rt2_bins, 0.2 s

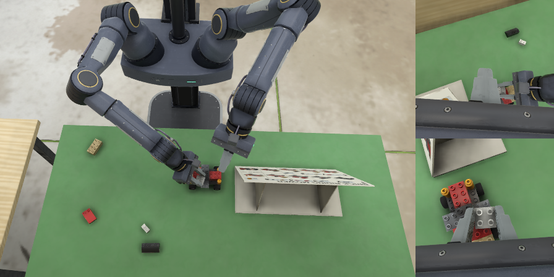R 575 109 93, 16 55 -82, 96 -27 0, 31. L 623 175 353, 53 -25 -81, -42 -91 0, 0. Base. Camera 949 111 1214, -44 2 -90, -2 100 3

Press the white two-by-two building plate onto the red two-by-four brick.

0 118 125 129 129 129 156 252 128 128 128 128 128 128 255 128 128 128
